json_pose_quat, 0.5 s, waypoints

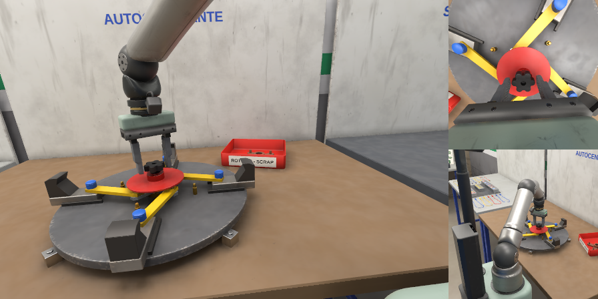R 490 459 108, 0 0 -100, -50 87 0, 55. Camera -4 332 287, 95 -8 -30, -9 -99 -5
{"arm": {"position": [0.490, 0.459, 0.108], "rotation": [0.002, -0.256, 0.967, -0.001], "gripper": 0.055}}

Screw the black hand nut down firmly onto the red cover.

{"arm": {"position": [0.490, 0.459, 0.107], "rotation": [0.001, -0.739, 0.674, 0.000]}}
